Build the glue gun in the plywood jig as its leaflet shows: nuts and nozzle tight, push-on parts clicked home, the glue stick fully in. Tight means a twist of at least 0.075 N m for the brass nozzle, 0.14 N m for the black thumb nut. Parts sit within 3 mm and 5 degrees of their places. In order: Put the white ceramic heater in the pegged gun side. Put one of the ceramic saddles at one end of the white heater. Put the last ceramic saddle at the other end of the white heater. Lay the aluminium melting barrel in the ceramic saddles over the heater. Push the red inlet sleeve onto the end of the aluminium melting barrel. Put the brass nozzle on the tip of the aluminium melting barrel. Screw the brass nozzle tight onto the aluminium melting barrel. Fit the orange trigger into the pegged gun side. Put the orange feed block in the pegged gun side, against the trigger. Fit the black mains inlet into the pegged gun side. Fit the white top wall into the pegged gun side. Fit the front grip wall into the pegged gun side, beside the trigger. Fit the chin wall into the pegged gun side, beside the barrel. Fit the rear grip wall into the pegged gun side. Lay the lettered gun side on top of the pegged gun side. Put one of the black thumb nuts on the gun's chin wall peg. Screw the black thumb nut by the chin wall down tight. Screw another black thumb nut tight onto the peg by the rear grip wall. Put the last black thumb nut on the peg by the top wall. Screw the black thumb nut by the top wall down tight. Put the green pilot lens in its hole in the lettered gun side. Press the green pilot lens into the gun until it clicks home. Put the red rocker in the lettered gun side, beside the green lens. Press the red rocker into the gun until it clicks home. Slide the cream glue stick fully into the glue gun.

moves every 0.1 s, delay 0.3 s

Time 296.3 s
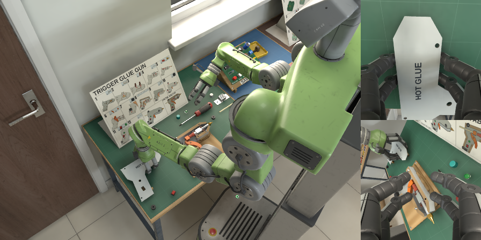C555 R511779476445560442499570572029t519477646i518523647m482522646r482478646e586715452 L459810411500600500562500421048t518532647i518468646m482468647r482532647e519726366

hold
Li500502499
hold
hold
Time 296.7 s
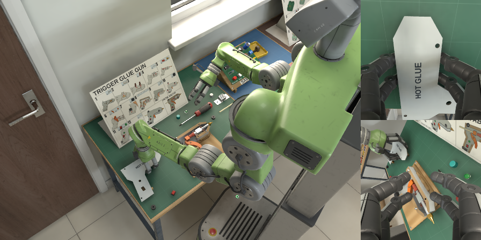C555 R511779476445560442499570572029t519477646i518523647m482522646r482478646e586715452 L459810411500600500562500421049t518532647i518468647m482468647r482532647e519726366

hold
hold
Li500501499
hold
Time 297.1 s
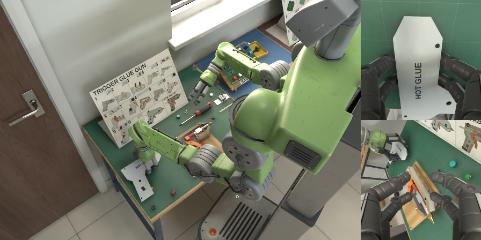C555 R511779476445560442499570572029t519477646i518523647m482522646r482478646e586715452 L459810411500600500562500421048t518532647i518468647m482468647r482532647e519726366

hold
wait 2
Li500500501
hold
hold
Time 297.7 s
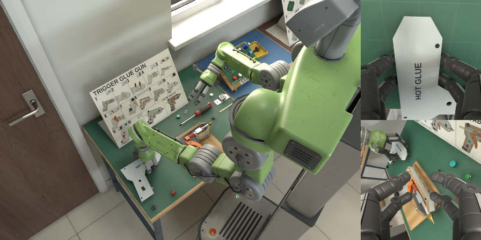C555 R511779476445560442499570572029t519477646i518523647m482522646r482478646e586715452 L459810411500600500562500421048t518532647i518468646m482468647r482532647e519726366

hold
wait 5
Lt500500501
hold
hold
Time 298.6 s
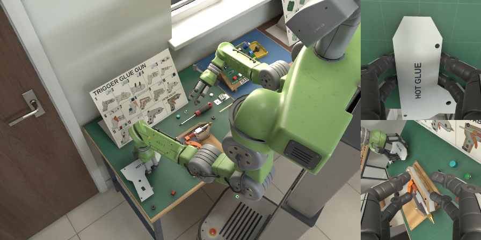C555 R511779476445560442499570572029t519477646i518523647m482522646r482478646e586715452 L459810411500600500562500421049t518532646i518467647m482468647r482532647e519726366

Lt500500499
hold
hold
hold
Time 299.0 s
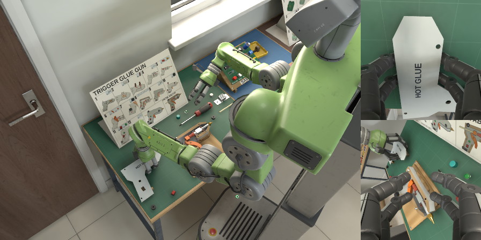C555 R511779476445560442499570572029t519477646i518523647m482522646r482478646e586715452 L459810411500600500562500421048t518532647i518468647m482468647r482532647e519726366

Lt500504500i500496500m500496500r500504500
Lt500509500i500490500m500490500r500509500
Lt500513500i500487500m500486500r500513500
hold
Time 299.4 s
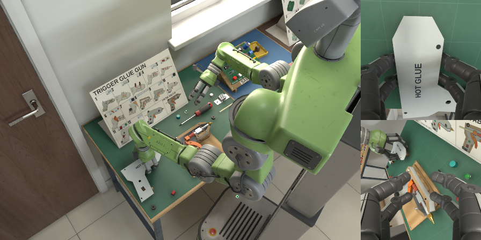C555 R511779476445560442499570572029t519477646i518523647m482522646r482478646e586715452 L459810411500600500562500421050t518533646i518467647m482468647r482533647e519726366

hold
Lm500498500
hold
hold
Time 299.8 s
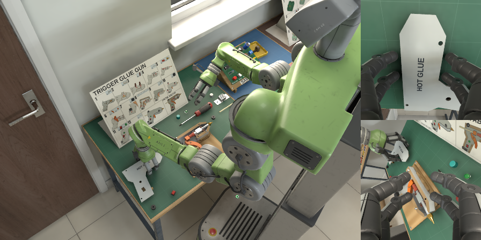C555 R511779476445560442499570572029t519477646i518523647m482522646r482478646e586715452 L459810411500600500562500421075t518546646i518455647m482454647r482545647e519726366

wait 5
L501499499
L501498499
hold
hold
hold
L500499500500501500500t500496500i500504500m500504500r500496500
Lt500495500m500505500r500495500
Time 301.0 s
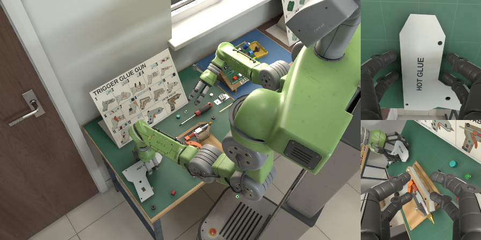C555 R511779476445560442499570572029t519477646i518523647m482522646r482478646e586715452 L459809410500600500562500421075t518546646i518455647m482454647r482546647e519726366

L501498499500502500500t500498500i500501500m500501500r500498500
L501499499t500494500i500509499m500508499r500491499
Lt500499500i500501500m500502500r500499500
Lt500495500i500507500m500508500r500493500
Lt500501500i500498500m500498500r500503500
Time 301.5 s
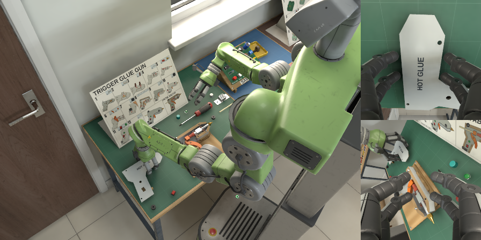C555 R511779476445560442499570572029t519477646i518523647m482522646r482478646e586715452 L459809411500600500560500420068t518542646i518458647m482457647r482542647e519726366

Lt500498500i500503500m500503500r500497500
Lt500499500i500500499m500501500r500499500
Li500502500
Lt500493499i500511498m500511498r500489498
Lt500486498i500521496m500521496r500479496
Lt500482496i500526494m500526494r500474494
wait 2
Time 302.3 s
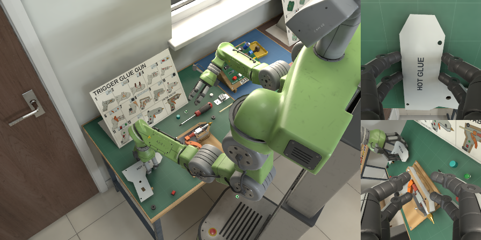C555 R511779476445560442499570572029t519477646i518523647m482522646r482478646e586715452 L459809411500600500560500420057t518537646i518464646m482464646r482537646e519726366

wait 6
R504495502 L501486499
R507492505 L502473500
R506494504e502502501 L509464504
L520465508
L535473516
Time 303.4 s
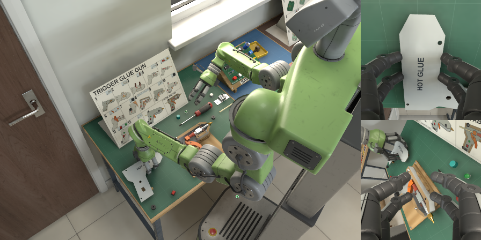C555 R512778477445560442499570572029t519477646i518523647m482522646r482478646e586714452 L459807410500600500560500420056t518537646i518464646m482464646r482536646e520726366

L546483524499499499500
R501499499 L552491531
L553494535
L553496537
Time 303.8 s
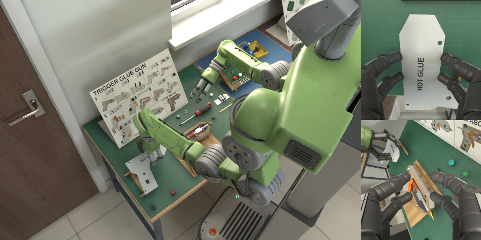C555 R513777478445560442499570572029t519477646i518523647m482522646r482478646e587715452 L469793415499600500560501420056t518537646i518464646m482464646r482536646e527721364

L552496538500499499500
L550497537
L547498535
L542502530
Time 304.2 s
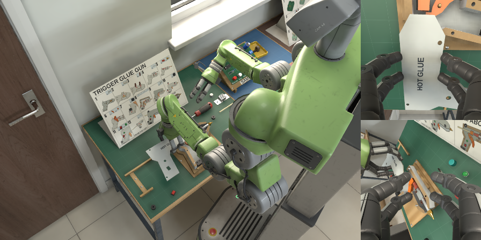C555 R513777478445560442499570572029t519477646i518523647m482522646r482478646e587715452 L491791430499600499561500421056t518537646i518464646m482464646r482536646e532719366

L535507525501499499500
L523514516
L512517508
L505512502
